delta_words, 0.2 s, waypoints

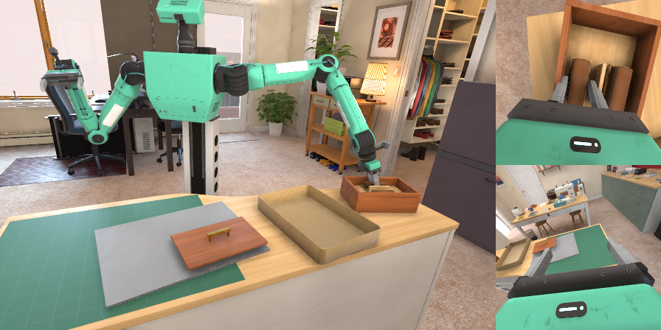R -701 139 1106, 38 28 -88, -92 8 -37, 110. L 576 492 1131, 41 91 3, 6 1 -100, 42. Base. Camera 1293, 2 36 93, 100 -5 0

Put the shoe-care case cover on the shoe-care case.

R right 0 tipaway 0 L up 1 tipaway 0 open 5 B500500500
